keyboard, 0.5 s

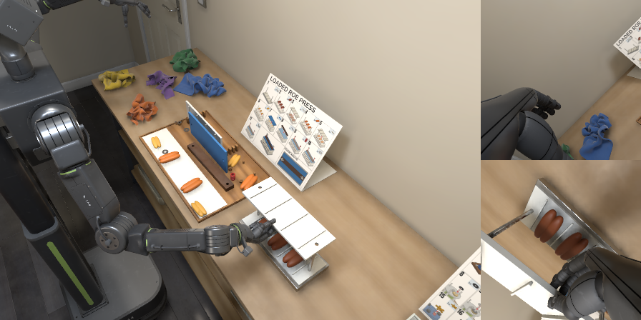R 102 905 622, 82 -16 56, 12 99 10, 2, tips 12 29 104, 21 43 104, 5 44 105, -9 36 47, -18 35 43. L -411 630 1409, 17 98 9, -86 20 -46, 81, tips 13 10 103, 18 -89 104, 3 -90 105, -11 -90 102, -24 -88 86. Base. Camera 1082, 0 71 70, 100 0 0

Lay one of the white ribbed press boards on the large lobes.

R> f7 x2
